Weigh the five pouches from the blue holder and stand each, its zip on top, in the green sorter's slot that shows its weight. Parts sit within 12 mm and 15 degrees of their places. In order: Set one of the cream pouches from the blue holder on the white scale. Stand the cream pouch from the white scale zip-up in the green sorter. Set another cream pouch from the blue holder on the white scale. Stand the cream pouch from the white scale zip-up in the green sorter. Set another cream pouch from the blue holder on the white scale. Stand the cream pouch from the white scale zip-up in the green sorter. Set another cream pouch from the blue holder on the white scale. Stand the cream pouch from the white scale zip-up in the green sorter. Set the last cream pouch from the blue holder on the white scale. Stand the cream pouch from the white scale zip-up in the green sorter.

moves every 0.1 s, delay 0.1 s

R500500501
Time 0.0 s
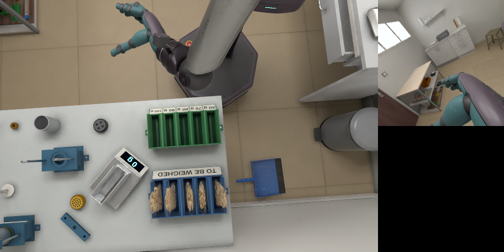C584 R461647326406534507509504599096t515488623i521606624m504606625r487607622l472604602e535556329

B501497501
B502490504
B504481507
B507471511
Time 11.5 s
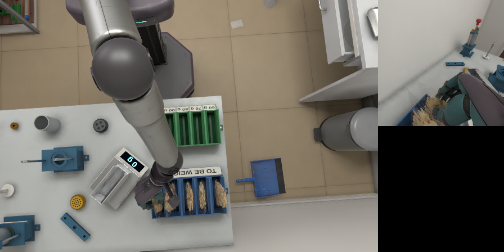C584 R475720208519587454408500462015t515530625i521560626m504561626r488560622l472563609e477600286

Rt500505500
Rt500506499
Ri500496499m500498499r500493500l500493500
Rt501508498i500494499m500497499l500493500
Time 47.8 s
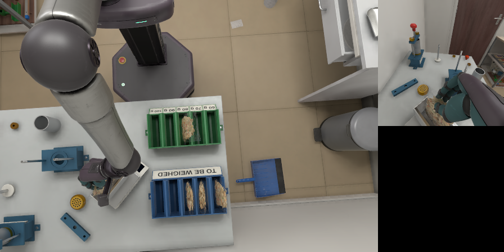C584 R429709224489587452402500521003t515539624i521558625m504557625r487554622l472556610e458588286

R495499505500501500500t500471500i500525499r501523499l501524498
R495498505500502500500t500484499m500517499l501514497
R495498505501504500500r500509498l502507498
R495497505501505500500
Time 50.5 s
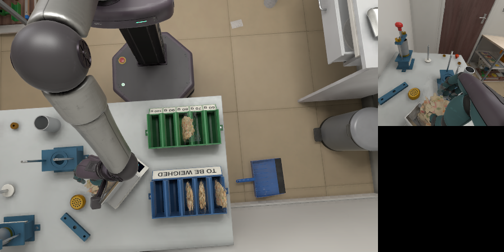C584 R426708227484589457406499534040t515518625i521573625m504574626r487575622l472578609e454587286

R506505492t500503500i500496500m500496500r500496500l500496500
R506506492i500499500r500495500l500494500
R506505492t500504499i500497500m500496500r500493500l500491500
R506504493t500501500i499500500m500499500r500499500l500498500
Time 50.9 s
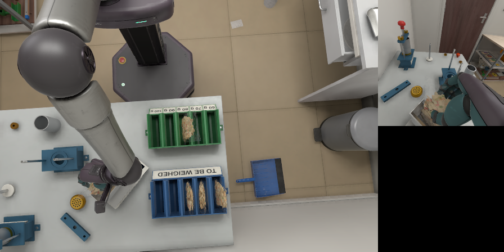C584 R428709224484589457406499534030t515523625i521569625m504569626r487569622l472572609e455590285

Rt500501500i500499500m500501500r500503500l500503500
R502501498
hold
Rt500505500i500495500m500494500r500495500l500495500
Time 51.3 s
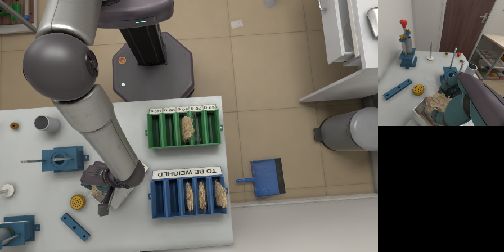C584 R429710222484589457406499534028t515525624i521568625m504569626r487569622l472571609e456592284

Rr500495500
Rt500505500i500495500m500494500r500495500l500495500
Rt500505500i500495500m500494500r500495500l500494500
Ri500495500m500494500r500495500l500494500
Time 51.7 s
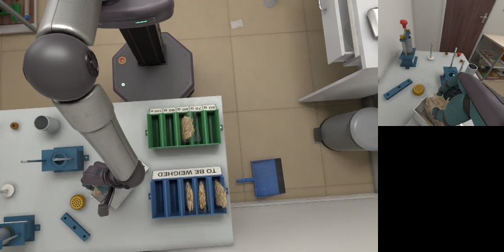C584 R429710222484589457406499534018t515530624i521563625m504563626r487564622l472566609e456592284

Rt500504500i500495500r500495500l501495500
Rt500505500i500496500r500496500
Rt500503499i500498499m500498499r500493500l500494500
Rt500507498i500496499m500496499r500493500l500493500
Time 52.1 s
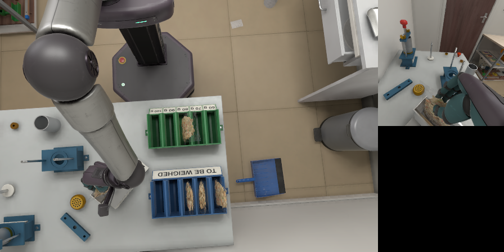C584 R429710222484589457406499534007t516535625i521557626m504557626r487558622l473559609e456592284

Rr500494500
hold
R499498501
R499496501t500504499i500497499l500499500
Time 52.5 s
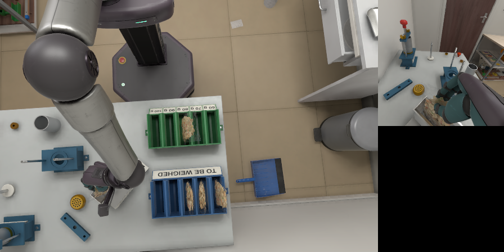C584 R429710222484589457406499534001t515539624i521555625m504554625r487550622l473553609e456592284

R499493501m500498499r500499500e502496502
R500489502l500499500e503493504
R501481502
R501472502i499497499
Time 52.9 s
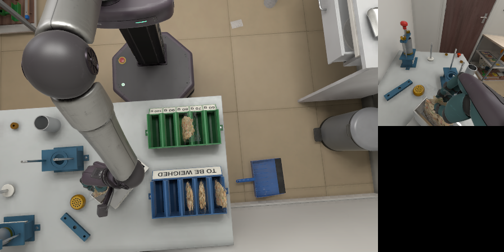C584 R429708222484589457406499534000t515539624i521555625m503553625r487550622l472552609e456591285

R501461503
R502453503
R502452503
R502457503
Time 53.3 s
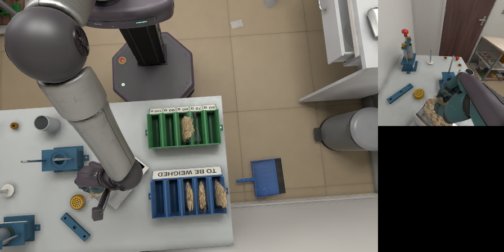C584 R430696223484589457406499534000t515539624i521555625m503553625r487550622l472551609e455583289

R502467502
R501477502
R500486501
R499493501
